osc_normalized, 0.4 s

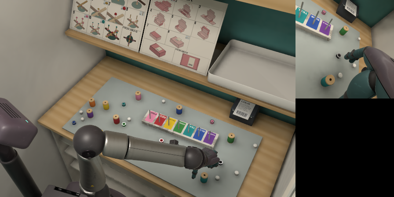R 300 -371 141, 0 0 -100, 90 -43 0, 96, tips 15 -12 123, 23 106 124, 6 106 125, -10 40 66, -21 39 60. Base. Camera -416 -421 1277, 65 24 -72, 31 -95 -4

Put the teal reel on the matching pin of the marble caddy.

[0.069, -0.050, -0.293, -0.001, 0.000, 0.027, -0.39, 0.002, 0.120, 0.007, 0.010, -0.136, 0.008, 0.004, -0.121, 0.000, 0.000, 0.000, 0.000, 0.000, 0.000, 0.000, 0.000, 0.000, 0.000]
